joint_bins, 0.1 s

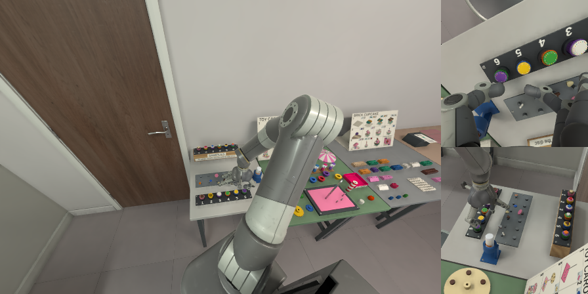R joints 74 32 38 128 -50 36 -53, 385 -274 54, 2 -3 -100, 76 65 0, 34, tips 0 -30 158, 30 122 159, 0 28 160, -30 122 160. Torso joints 748. Camera 11 111 826, 64 -41 -66, -54 -84 0

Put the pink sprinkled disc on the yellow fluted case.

126 130 133 127 118 128 130 70 128 128 128 128 128 128 128 128 128 128 127 129 127
